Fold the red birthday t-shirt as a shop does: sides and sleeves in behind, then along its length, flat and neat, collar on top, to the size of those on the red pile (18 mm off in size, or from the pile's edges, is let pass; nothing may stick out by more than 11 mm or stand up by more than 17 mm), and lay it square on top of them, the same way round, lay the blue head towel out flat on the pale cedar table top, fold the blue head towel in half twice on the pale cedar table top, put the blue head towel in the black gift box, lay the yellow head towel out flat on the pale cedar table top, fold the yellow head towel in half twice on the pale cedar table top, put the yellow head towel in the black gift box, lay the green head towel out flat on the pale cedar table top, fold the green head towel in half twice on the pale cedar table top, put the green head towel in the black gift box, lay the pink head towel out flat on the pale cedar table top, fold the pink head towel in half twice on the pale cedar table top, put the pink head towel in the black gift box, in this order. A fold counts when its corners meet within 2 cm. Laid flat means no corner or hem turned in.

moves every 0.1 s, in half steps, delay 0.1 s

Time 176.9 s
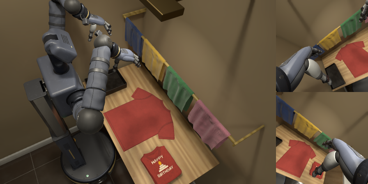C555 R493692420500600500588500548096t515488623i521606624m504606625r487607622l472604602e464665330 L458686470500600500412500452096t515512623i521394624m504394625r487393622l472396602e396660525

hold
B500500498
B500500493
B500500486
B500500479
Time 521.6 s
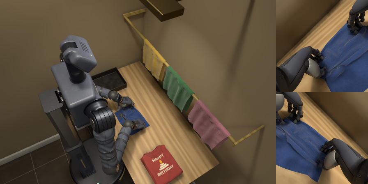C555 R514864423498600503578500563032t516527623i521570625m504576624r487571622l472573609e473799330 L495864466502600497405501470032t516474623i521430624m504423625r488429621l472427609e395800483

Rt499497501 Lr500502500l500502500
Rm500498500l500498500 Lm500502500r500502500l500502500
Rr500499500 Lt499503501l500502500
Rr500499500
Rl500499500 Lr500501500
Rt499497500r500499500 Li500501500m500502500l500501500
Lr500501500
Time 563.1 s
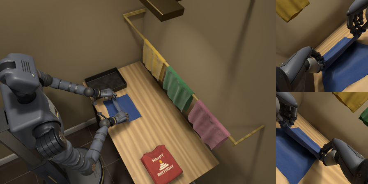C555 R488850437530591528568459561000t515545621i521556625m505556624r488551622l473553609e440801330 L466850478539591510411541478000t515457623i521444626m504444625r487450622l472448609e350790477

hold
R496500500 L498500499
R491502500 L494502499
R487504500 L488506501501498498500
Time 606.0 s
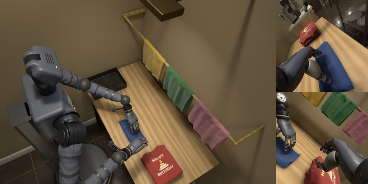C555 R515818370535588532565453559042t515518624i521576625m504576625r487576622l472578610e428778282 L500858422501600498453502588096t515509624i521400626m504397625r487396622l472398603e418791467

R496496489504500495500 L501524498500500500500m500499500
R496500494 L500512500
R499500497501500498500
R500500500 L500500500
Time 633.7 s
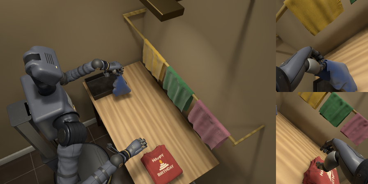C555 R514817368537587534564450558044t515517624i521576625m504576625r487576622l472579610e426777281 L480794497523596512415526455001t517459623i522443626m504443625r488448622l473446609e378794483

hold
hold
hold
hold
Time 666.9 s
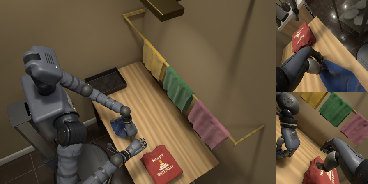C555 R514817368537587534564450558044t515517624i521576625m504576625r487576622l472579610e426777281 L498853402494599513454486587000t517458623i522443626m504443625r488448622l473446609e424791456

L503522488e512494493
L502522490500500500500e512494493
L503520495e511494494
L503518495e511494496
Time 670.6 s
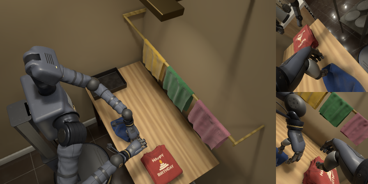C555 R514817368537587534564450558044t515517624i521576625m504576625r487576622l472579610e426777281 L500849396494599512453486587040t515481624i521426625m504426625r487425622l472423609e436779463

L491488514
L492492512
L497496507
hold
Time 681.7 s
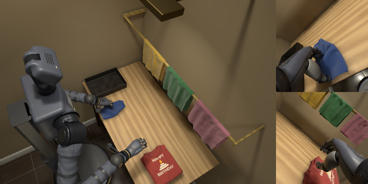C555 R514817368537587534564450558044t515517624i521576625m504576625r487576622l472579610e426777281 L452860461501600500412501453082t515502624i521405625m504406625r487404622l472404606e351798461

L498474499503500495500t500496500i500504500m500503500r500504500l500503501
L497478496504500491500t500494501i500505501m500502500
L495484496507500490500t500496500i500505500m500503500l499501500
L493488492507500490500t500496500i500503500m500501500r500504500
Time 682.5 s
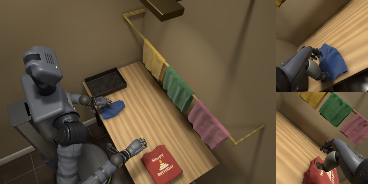C555 R514817368537587534564450558044t515517624i521576625m504576625r487576622l472579610e426777281 L450852458515598508413517454066t515493625i521413625m504410625r487414622l473416611e342795456

L484502486509500486500t500496500i500505500m500505500r500505500l499498499
L479510484509500485500t500496500i500505500m500505500l499497498e467488456
L472520480510500483500t500496500i500505500m500505500r500505500l499502498e466486445
L472526480508498482500t500496500i500505500m500505500r500504500l499503498e469484430
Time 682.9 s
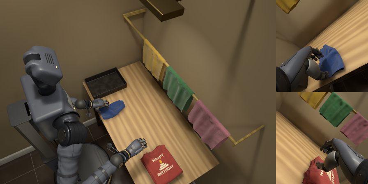C555 R514817368537587534564450558044t515517624i521576625m504576625r487576622l472579610e426777281 L446854455527595514416530456054t515487625i521419625m504416625r487419622l473417611e336793446

L474530481508500482500t500496500i500504500m500505500r500504500l499504498e477486421
L478530485509500486500m500505500e490490436
L485530491506500492500t500501500i499500500m500501500l500501500e499496469
L495524497503500495500t500495500i500503500m500501500
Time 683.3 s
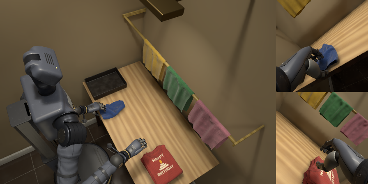C555 R514817368537587534564450558044t515517624i521576625m504576625r487576622l472579610e426777281 L442860452536591519419541457047t515484625i521423625m504422625r487423622l472421609e333791434

L498518499t500498500i500501500m500502500
L500510500501500498500t500494499i500503500
Lt500501500i500499500
hold
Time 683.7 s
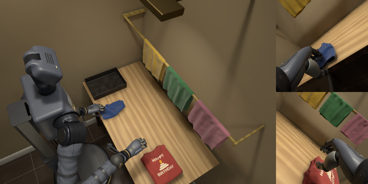C555 R514817368537587534564450558044t515517624i521576625m504576625r487576622l472579610e426777281 L442863452537591520420542458041t515480624i521425625m504423625r487423622l472421609e334791434

Li500499500
hold
L499502502
L497504501
L498508499
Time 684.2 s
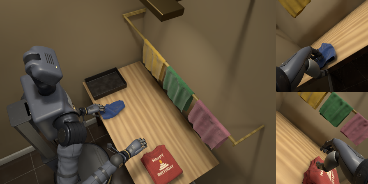C555 R514817368537587534564450558044t515517624i521576625m504576625r487576622l472579610e426777281 L442863452537591520420542458044t515482625i521424625m504423625r487423622l472421609e334791434

L498510499
L500512500
L500512500
L500508500
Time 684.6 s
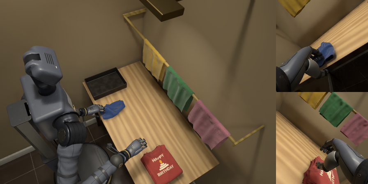C555 R514817368537587534564450558044t515517624i521576625m504576625r487576622l472579610e426777281 L442865452537591520420542458044t515482625i521424625m504423625r487423622l472421609e334792435

L499506502
hold
L500502500
hold
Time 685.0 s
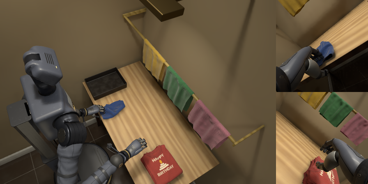C555 R514817368537587534564450558044t515517624i521576625m504576625r487576622l472579610e426777281 L442866452537591520420542458044t515482625i521424625m504423625r487423622l472421609e335792435

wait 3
L500502500
hold
L500502500
hold
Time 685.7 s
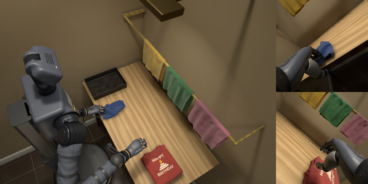C555 R514817368537587534564450558044t515517624i521576625m504576625r487576622l472579610e426777281 L442867452537591520420542458044t515482625i521424625m504423625r487423622l472421609e335792435

L500502500
L498504499
hold
hold
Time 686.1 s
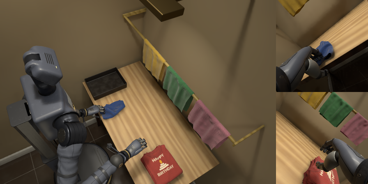C555 R514817368537587534564450558044t515517624i521576625m504576625r487576622l472579610e426777281 L441867452538591520420543458044t515482625i521424625m504423625r487423622l472421609e335792435

L500502500m499501500
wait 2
Lm500502500
L497502501t500497500i500501500m500501500r500506500l500505500
L496500500t500492499i500504500m500502500
L493500497t500498500i500501500m500501500
L493500497t500493499i500505500m500503500r500503500l500503500
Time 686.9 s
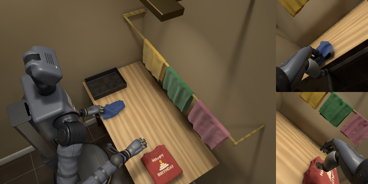C555 R514817368537587534564450558044t515517624i521576625m504576625r487576622l472579610e426777281 L441867452538591520420542458039t515478624i521425625m504424625r487428622l472426609e335792435

L493500497t500501500i500501500m500501500r500501500l500501500
L493500497t500495499i500504499m500502499r500501500l500502500
L493500497t500503500i500502500m500503500r500498500l500498500
L493500497t500497500i500503500m500501500r500502500l500502500
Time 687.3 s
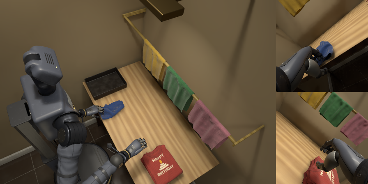C555 R514817368537587534564450558044t515517624i521576625m504576625r487576622l472579610e426777281 L439867451538591520420542458034t515475624i521427625m504425625r487429622l472428609e334791436

L493500497t500502500m500502500r500499500l500499500
L493500497t500498500m500501500r500503500l500503500
L495500497t500493499i500505499m500503500r500503500
L495500497t500501500i500501500m501500500r500502500l500501500
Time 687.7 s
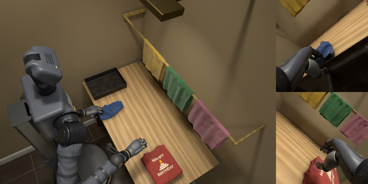C555 R514817368537587534564450558044t515517624i521576625m504576625r487576622l472579610e426777281 L438867450537591520420542458033t515475624i521428625m504426625r487430622l472428609e333791436

L493500497t500497500i500504500m500502500r500502500l500502500
L493500497t500503501i500502500m500503500r500499500l500499500
L495500497t500498500m500501500r500502500l500502500
Lt501491498i500506499m500503499r500503500l500502500
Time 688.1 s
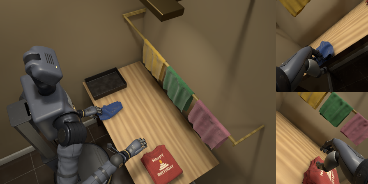C555 R514817368537587534564450558044t515517624i521576625m504576625r487576622l472579610e426777281 L437866449538591520420542458029t515473624i521430625m504428625r487431622l472430609e332790436

Lt500502500i500501500m500503500r500499500l500499500
Li500501500m500503500
Lm500503500
Lm500503500
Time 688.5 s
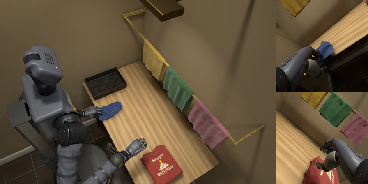C555 R514817368537587534564450558044t515517624i521576625m504576625r487576622l472579610e426777281 L437866449538591520420542458028t515474624i521431625m504430625r487431622l472429609e331790436

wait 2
L500500500i501500500
L500496500i500499500m500502500r500499500l500499500
L500490500
L501486498t500501500m499500500l500499500
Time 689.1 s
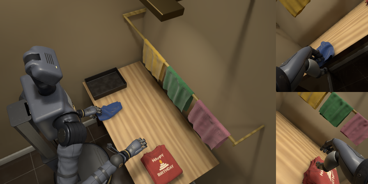C555 R514817368537587534564450558044t515517624i521576625m504576625r487576622l472579610e426777281 L437866449537591520420542458029t515475624i521431625m504432625r487430622l472429609e331790436

L501484498i500499500m500498500
L500486500t500503500i500498500m500496500r500498500l500498500
L504492502i500498500l500497500
L505498503i500498500m500497500r500498500
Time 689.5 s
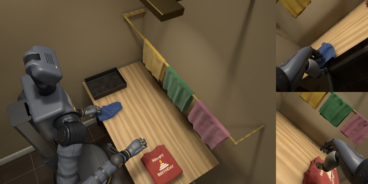C555 R514817368537587534564450558044t515517624i521576625m504576625r487576622l472579610e426777281 L437863449537591520420542458032t515477624i521429625m504430625r487429622l472427609e330789434

L509500504t500502500i500497500m500497500r500498500l501497500
L510500507t500502500r500497500
L510502507t500502500m500498500
L507502503l500499500
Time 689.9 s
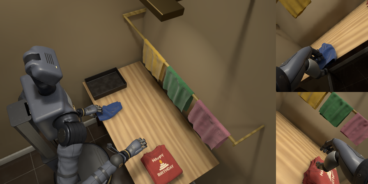C555 R514817368537587534564450558044t515517624i521576625m504576625r487576622l472579610e426777281 L438863450537591520420542458037t515479624i521427625m504427626r487426622l473424609e331789434

hold
L502500501
hold
hold
L500502500
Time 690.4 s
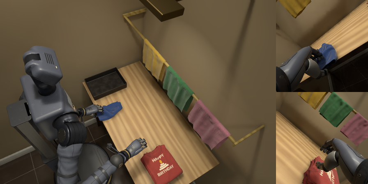C555 R514817368537587534564450558044t515517624i521576625m504576625r487576622l472579610e426777281 L439863450537591520420542458039t515480624i521426625m504426626r487425622l473423609e332790434

L500504500
L500508500
L500510500
L500512500
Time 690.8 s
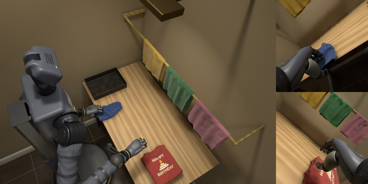C555 R514817368537587534564450558044t515517624i521576625m504576625r487576622l472579610e426777281 L439864450537591520420542458039t515480624i521426625m504426626r487425622l473423609e332790434

L500512500
L500510500
hold
L497504501
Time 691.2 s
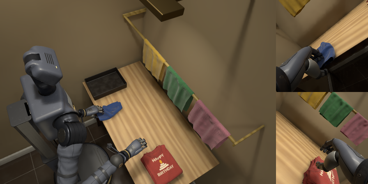C555 R514817368537587534564450558044t515517624i521576625m504576625r487576622l472579610e426777281 L439866450538591520420542458039t515480624i521426625m504425625r487425622l473423609e333791435

hold
L500502500
hold
L500502500499498502500m500501500
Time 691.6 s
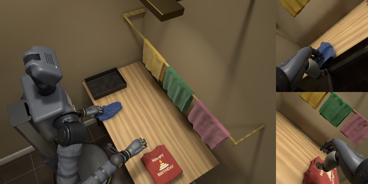C555 R514817368537587534564450558044t515517624i521576625m504576625r487576622l472579610e426777281 L439866450538590520420543458040t515480624i521426625m504425625r487425622l473423609e333791435

hold
hold
L499504502m500502500
hold
hold
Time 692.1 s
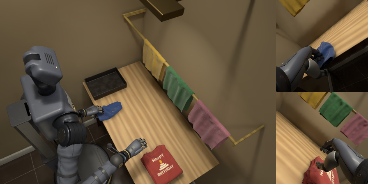C555 R514817368537587534564450558044t515517624i521576625m504576625r487576622l472579610e426777281 L439867450537591520420542457040t515480624i521426625m504425625r487425622l473423609e333791435

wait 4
L496504498r500501500l500501500
L495504497m500501500r500503500l500502500
L493504497t501495500i500503500m500502500r500506500l500506500
L491502496t500498500i500502500m500504500r500501500l500501500
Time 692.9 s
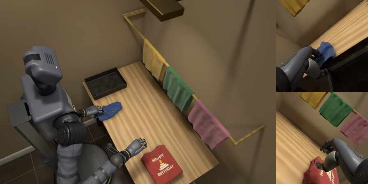C555 R514817368537587534564450558044t515517624i521576625m504576625r487576622l472579610e426777281 L439867450537591520420542457039t515479624i521426625m504424626r487428622l473426609e333791435

L491502496t500496500i500502500m500503500r500503500l500503500
L493502497t500501500m500504499r500499500l500499500
L493502497t500498500i500502500m500502499r500504499l500503500
L493502497t501493499i500505499m500504499l500503500
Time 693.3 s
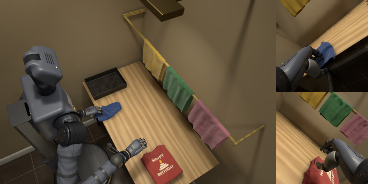C555 R514817368537587534564450558044t515517624i521576625m504576625r487576622l472579610e426777281 L437866449537591520420542457036t515477624i521428625m504424626r487429622l473427609e332790435

L493502497t500499500i500501500m500501500r500502500l500502500
L493502497t500494499i500504499m500503499r500501500l500502500
Lt500490498i500507499m500505499r500501500l500502500
L496502500
